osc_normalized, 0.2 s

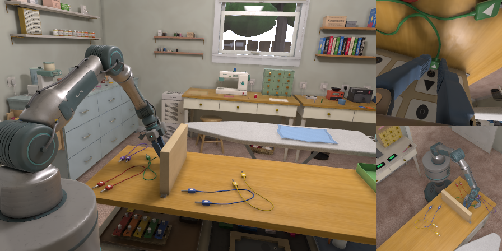R 521 -455 835, -16 -38 -91, 91 -41 1, 19. Base. Camera -684 -257 1382, 92 -24 -30, -24 -97 4

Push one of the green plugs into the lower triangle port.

[-0.018, -0.038, 0.002, 0.000, 0.000, 0.000, 1.00, 0.000, 0.000, 0.000]
